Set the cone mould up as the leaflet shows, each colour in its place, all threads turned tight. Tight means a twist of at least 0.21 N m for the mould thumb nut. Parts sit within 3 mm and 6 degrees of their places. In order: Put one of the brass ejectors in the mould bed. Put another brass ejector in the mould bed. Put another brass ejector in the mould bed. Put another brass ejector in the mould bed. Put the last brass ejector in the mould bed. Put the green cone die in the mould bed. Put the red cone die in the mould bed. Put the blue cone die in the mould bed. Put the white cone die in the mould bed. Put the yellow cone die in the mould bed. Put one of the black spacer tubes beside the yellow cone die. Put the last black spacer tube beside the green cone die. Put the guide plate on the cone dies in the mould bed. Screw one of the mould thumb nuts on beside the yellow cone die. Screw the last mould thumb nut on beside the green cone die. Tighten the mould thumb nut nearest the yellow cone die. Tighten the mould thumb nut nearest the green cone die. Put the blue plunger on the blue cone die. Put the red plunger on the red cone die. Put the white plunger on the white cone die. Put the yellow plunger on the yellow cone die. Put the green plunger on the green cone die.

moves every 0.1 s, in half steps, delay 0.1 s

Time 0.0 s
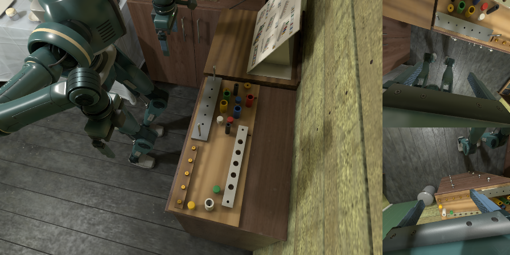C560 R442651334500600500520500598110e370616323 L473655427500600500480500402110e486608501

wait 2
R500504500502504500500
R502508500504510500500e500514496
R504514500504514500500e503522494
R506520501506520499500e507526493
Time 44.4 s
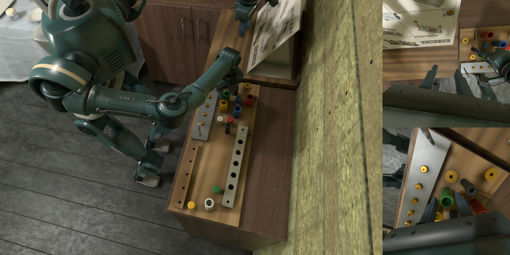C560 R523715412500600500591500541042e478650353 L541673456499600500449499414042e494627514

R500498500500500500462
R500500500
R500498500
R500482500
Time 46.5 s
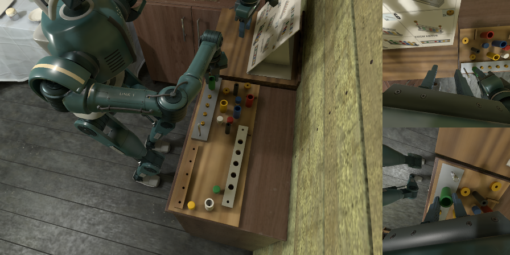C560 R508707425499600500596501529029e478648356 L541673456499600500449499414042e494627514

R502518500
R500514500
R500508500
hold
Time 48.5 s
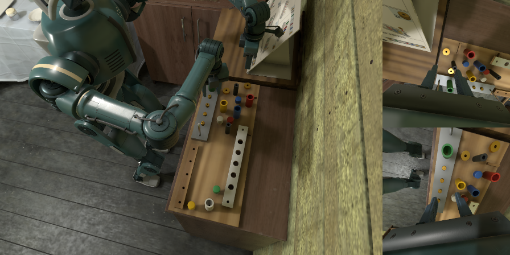C560 R507692393500600500598500518042e471640327 L545691424499600500483500401042e505634487

R494494386500510502500 L509560412500472498500
R494500386500510502500 L509558426500478500500
R496504386500510500500 L507556443500482500500
R496506388500510500500 L504546463500488498500
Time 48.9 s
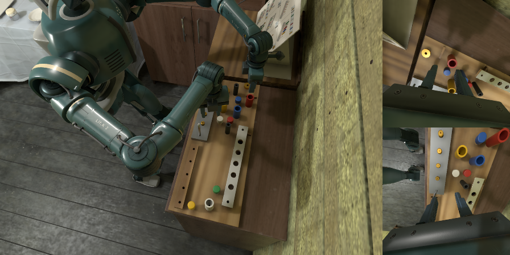C560 R506692369499600501599500511042e459640309 L547703408499600501500501400042e506641470

R494506388498510500500 L502538484
R494508388498510500500 L502526498
R494512388500510500500
R494514388500510500500
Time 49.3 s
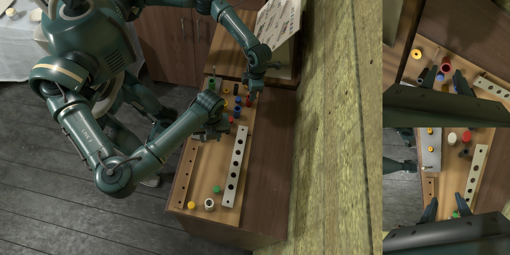C560 R505694345500600501600500503042e446640297 L547709406500600500503500400042e506644468

R494516388498510500500
R496520388498510500500
R494524390500510500500
R495526394500510500500
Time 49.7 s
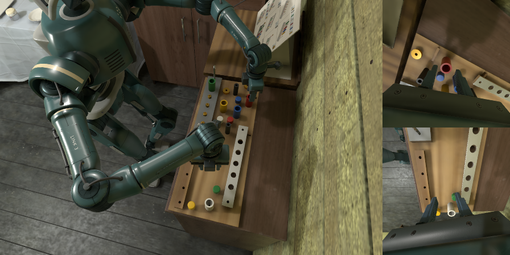C560 R504697324500600500600500497042e437641292 L547709406500600500503500400042e506644468

R496526404500510500500
R496528420500508500500
R497532440498506498500
R500532464
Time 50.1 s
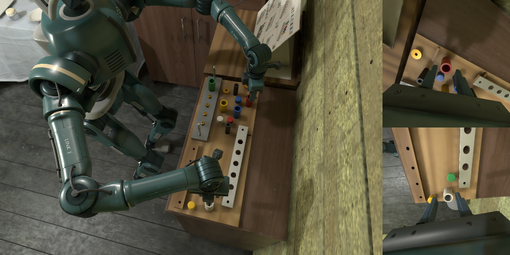C560 R503703305500600501600500491042e430642289 L547709406500600500502500400042e506644468

R500530486
R500522498500500500500
hold
hold
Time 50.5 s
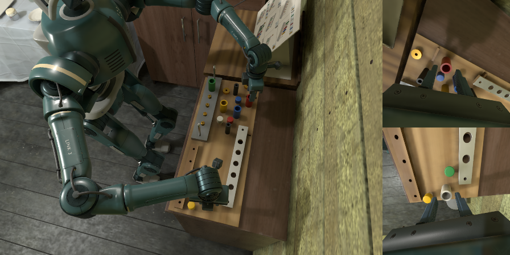C560 R503709301500600500599500490042e429644289 L547709406500600500502500400042e506644468

hold
hold
L500520500
L500536500500500502500
L500536500
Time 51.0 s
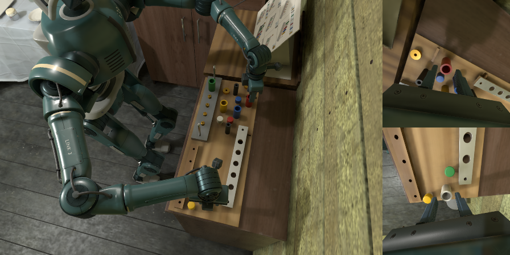C560 R503709302500600500599500490042e429644289 L547713406499600500502500400042e505646467

L502522500
L500510500
hold
hold
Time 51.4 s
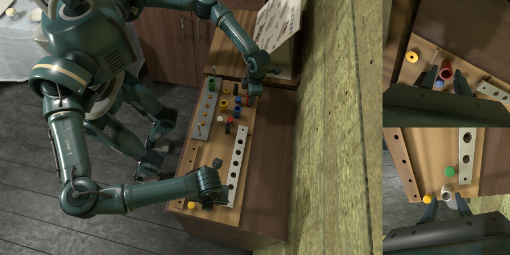C560 R503709302500600500599500490042e429644289 L547716406499600500502500400042e505647466

L500500500500500500460
L500500500500500500460
L500500500500500500461
hold
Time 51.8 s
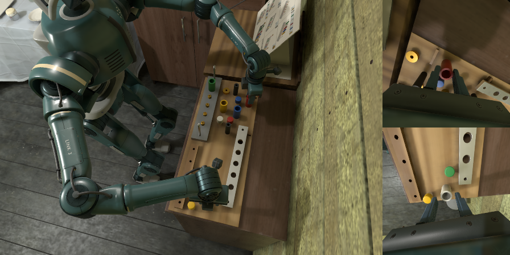C560 R503709302500600500599500490042e429644289 L547716406499600500502500400029e505647466

L500496500
L500476500
L498452500500498500500
L484434500500494500500
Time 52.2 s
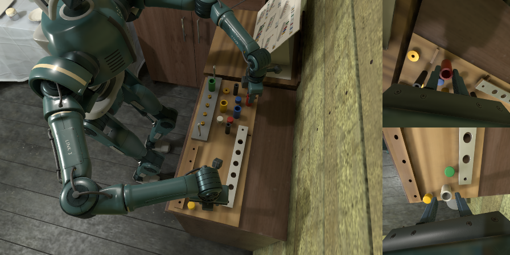C560 R503709302500600500599500490042e429644289 L547713406499600500503500400029e505646467

L463426496500490500500e504456530
L435434496500484500500
L409452495500478500500
L395474495500474500500
